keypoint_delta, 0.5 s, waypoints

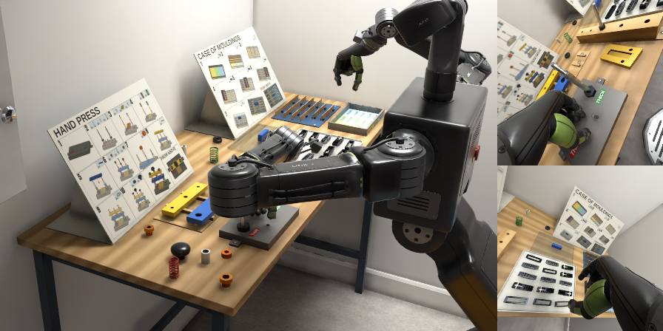R 302 597 1810, 0 100 -1, -69 1 72, 27, tips 15 18 125, 15 76 126, 7 44 74, -10 40 66, -21 39 60. L 59 781 1369, 6 99 -15, 57 -15 -81, 20, tips 15 -29 124, 21 -64 125, 4 -64 125, -13 -64 122, -28 -66 109. Base. Camera 828, 1 43 90, 100 -2 0

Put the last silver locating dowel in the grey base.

R500500500503500497497500503t501500500i500500500m499500499r500500499l501500499 L501504501497500504502499496t500499500i499500500m501501500r500500500l500500500 B500500500
